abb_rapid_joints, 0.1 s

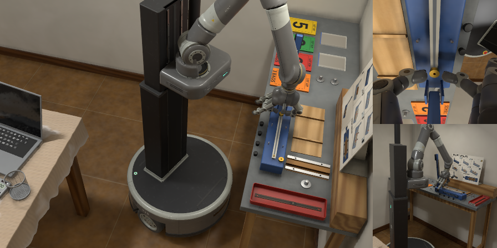R joints -49 29 -37 129 35 44 123, 436 156 83, -6 16 -99, -94 -35 0, 27, tips 0 -27 158, 30 112 167, 0 24 160, -30 113 167. Torso joints 783. Base. Camera 921 -1196 1495, -40 54 -74, 79 61 2
MoveAbsJ [-49.3,29.1,-37.3,128.8,35.3,44.4,123.1], vmax, fine, tool0;
g_MoveTo 27.1;
Set_thumb [0.0,-26.5,157.7];
Set_index [30.3,112.1,167.4];
Set_middle [0.0,23.9,159.8];
Set_ring [-30.3,112.9,166.9];
Set_torso [783.4];
Set_base [0.0,0.0,0.0];

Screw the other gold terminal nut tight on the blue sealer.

MoveAbsJ [-45.3,29.8,-37.2,126.2,30.5,47.5,116.6], vmax, fine, tool0;
g_MoveTo 28.1;
Set_thumb [0.0,-27.1,157.8];
Set_index [30.3,118.5,162.1];
Set_middle [0.0,24.4,160.0];
Set_ring [-30.3,124.9,156.9];
